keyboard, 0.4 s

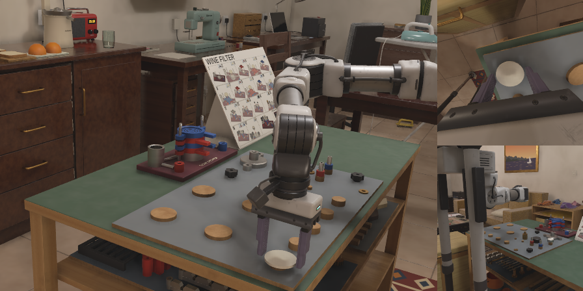R 139 461 824, 0 100 0, -86 0 51, 64. Base. Camera 497, 2 31 95, 100 -6 0

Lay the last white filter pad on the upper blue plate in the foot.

> r10 w2 x9
